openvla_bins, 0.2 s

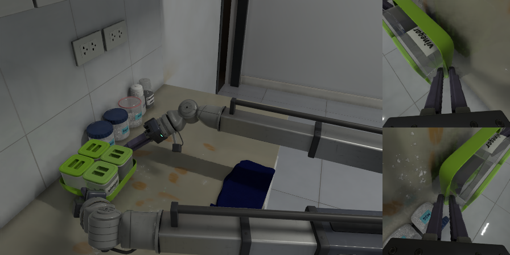R -208 73 898, -86 51 5, -27 -36 -90, 10. L -275 173 751, -49 -6 87, -15 99 -2, 11. Camera 639, 1 -82 -57

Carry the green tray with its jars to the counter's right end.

150 118 142 128 128 128 24 149 118 142 128 128 128 25
